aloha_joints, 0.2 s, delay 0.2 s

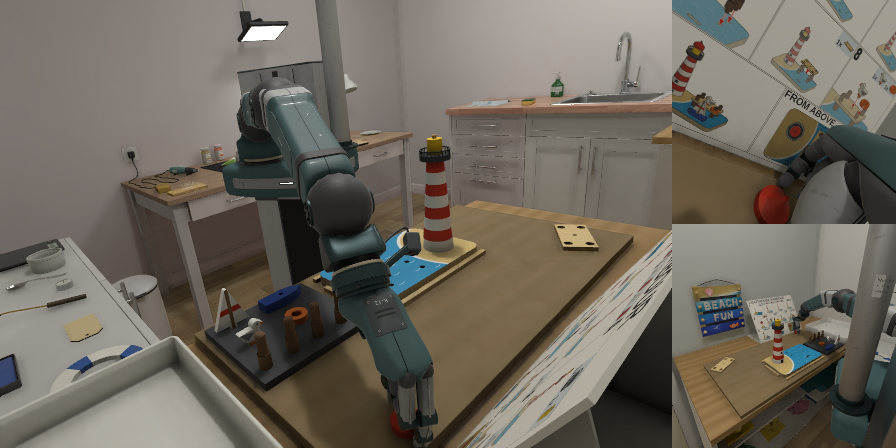R joints -39 76 36 31 0, 670 507 891, 0 0 -100, 78 62 0, 30, tips 15 16 124, 15 78 125, 6 44 74. Torso joints 670. Base. Camera 1003 603 1239, -86 -39 -34, -37 92 -12
[-0.674, 1.324, 0.637, 0.538, 0.004, 0.31, 0.015, 0.016, 0.124, 0.015, 0.078, 0.125, 0.006, 0.044, 0.074, 0.670, 0.000, 0.000, 0.000]

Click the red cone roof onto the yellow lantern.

[-0.674, 1.320, 0.643, 0.535, 0.004, 0.21, 0.015, 0.023, 0.124, 0.015, 0.072, 0.125, 0.006, 0.044, 0.074, 0.670, 0.000, 0.000, 0.000]
